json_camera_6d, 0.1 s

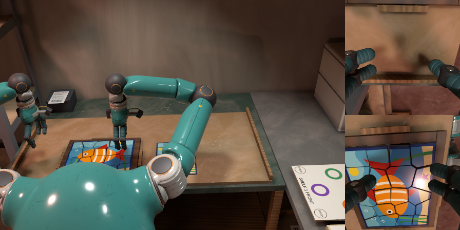R -183 92 1261, 2 84 55, 0 55 -84, 66, tips 0 -42 141, 12 41 143, -12 41 142. L -512 88 1296, 5 84 54, -3 54 -84, 66, tips 0 42 141, 12 -41 143, -12 -41 142. Base. Camera 900, -4 -84 -55
{"right": {"position": [-0.183, 0.092, 1.261], "rotation": [1.000, -0.018, -0.011, 0.000, 0.550, -0.835], "gripper": 0.066, "thumb": [0.000, -0.042, 0.141], "index": [0.012, 0.041, 0.143], "middle": [-0.012, 0.041, 0.142]}, "left": {"position": [-0.512, 0.088, 1.296], "rotation": [0.998, -0.022, -0.053, -0.033, 0.544, -0.839], "gripper": 0.066, "thumb": [0.000, 0.042, 0.141], "index": [0.012, -0.041, 0.143], "middle": [-0.012, -0.041, 0.142]}, "base": [0.000, 0.000, 0.000]}

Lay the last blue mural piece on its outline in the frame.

{"right": {"position": [-0.126, 0.081, 1.275], "rotation": [1.000, -0.023, -0.015, 0.000, 0.550, -0.835], "gripper": 0.066, "thumb": [0.000, -0.042, 0.141], "index": [0.012, 0.041, 0.143], "middle": [-0.012, 0.041, 0.143]}, "left": {"position": [-0.512, 0.088, 1.296], "rotation": [0.998, -0.022, -0.053, -0.033, 0.543, -0.839], "gripper": 0.066, "thumb": [0.000, 0.041, 0.141], "index": [0.012, -0.041, 0.143], "middle": [-0.012, -0.041, 0.143]}, "base": [0.000, 0.000, 0.000]}
